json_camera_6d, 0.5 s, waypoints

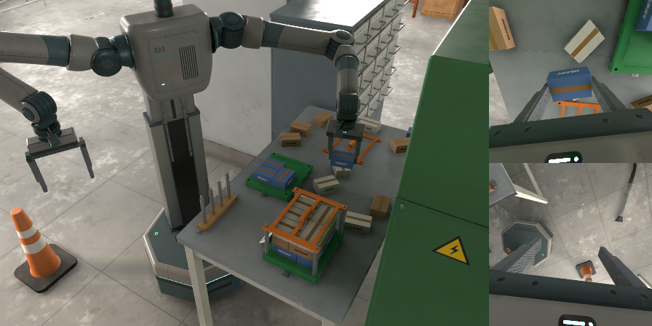R -545 53 1264, 5 79 61, -90 30 -32, 128. L 379 -21 1571, 11 70 71, -93 -18 32, 84. Base. Camera 1070, -4 -79 -61
{"right": {"position": [-0.545, 0.053, 1.264], "rotation": [0.431, 0.536, -0.726, -0.901, 0.296, -0.316], "gripper": 0.128}, "left": {"position": [0.379, -0.021, 1.571], "rotation": [-0.345, 0.696, -0.630, -0.932, -0.176, 0.317], "gripper": 0.084}, "base": [0.000, 0.000, 0.000]}

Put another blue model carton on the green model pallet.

{"right": {"position": [-0.545, 0.054, 1.263], "rotation": [0.431, 0.535, -0.727, -0.901, 0.296, -0.316], "gripper": 0.128}, "left": {"position": [0.182, -0.072, 1.631], "rotation": [-0.510, 0.656, -0.557, -0.851, -0.289, 0.439], "gripper": 0.071}, "base": [0.000, 0.000, 0.000]}
